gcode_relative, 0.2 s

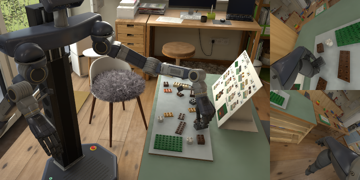R 335 -329 895, 0 0 -100, 100 1 0, 96, tips 15 -12 123, 21 106 124, 4 106 125, -13 107 122, -28 104 102. L 676 276 806, 0 0 -100, -85 53 0, 14, tips 15 -27 124, 15 -68 125, 6 -44 68, -9 -40 61, -21 -39 55. Base. Camera 1083 -692 1601, -56 65 -51, 76 65 0

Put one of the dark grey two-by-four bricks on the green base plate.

T2 G91 G1 X-10.7 Y-22.9 Z17.6 A0.0 B0.1 C-2.8 S0.1
T2 M100 (middle) 0.0 0.0 -1.2
T2 M100 (ring) 0.1 0.1 -1.0
T2 M100 (little) -0.6 -0.1 -1.5
